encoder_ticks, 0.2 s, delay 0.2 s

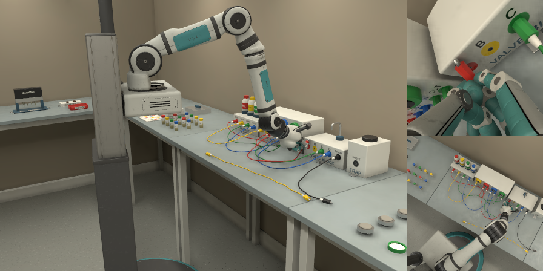R joints 10 62 104 -39 -44 -153, 709 -2 53, 76 30 -58, -62 6 -78, 18, tips 0 30 94, 9 -2 147, -2 -8 132, 7 -11 113, -9 -3 147. Torso joints 767. Base. Camera -126 -1477 578, 25 93 -27, 96 -27 -3
2160,2758,3231,1609,1551,309,18,0,30,94,9,-2,147,-2,-8,132,7,-11,113,-9,-3,147,767,0,0,2048

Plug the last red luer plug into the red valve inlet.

2159,2750,3236,1605,1565,315,20,0,27,98,6,-1,146,-4,-10,131,10,-14,106,-5,-3,145,767,0,0,2048
